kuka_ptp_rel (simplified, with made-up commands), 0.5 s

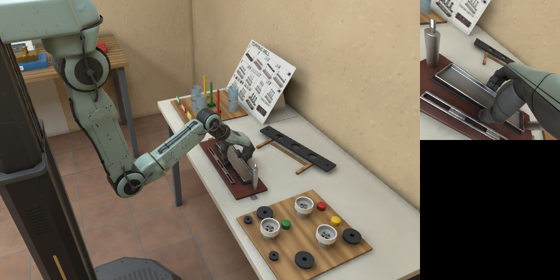R joints -11 2 112 -6 -77 12, 573 95 34, 0 2 -100, 100 -1 0, 64, tips 20 14 149, 31 98 150, 8 98 150, -14 48 80. Torso joints 611. Base. Camera 54 -868 898, 32 75 -58, 92 -40 -2

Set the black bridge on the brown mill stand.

PTP_REL {A1 2.92, A2 10.18, A3 -4.79, A4 3.63, A5 -4.74, A6 -6.08}
GRIP(66.1)
SET_index({index_x 0.0, index_y 1.0, index_z 0.0})
SET_middle({middle_x 0.0, middle_y 1.0, middle_z 0.0})
